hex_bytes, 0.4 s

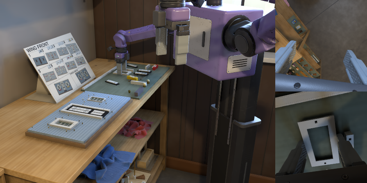R -102 576 1786, 0 100 0, 37 0 93, 59. L 85 204 770, 0 100 0, 39 0 -92, 94. Base. Camera 600, 0 37 93, 100 1 0

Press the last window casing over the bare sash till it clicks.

7CA6AF5D28008008007A8800800800800800800000800800800
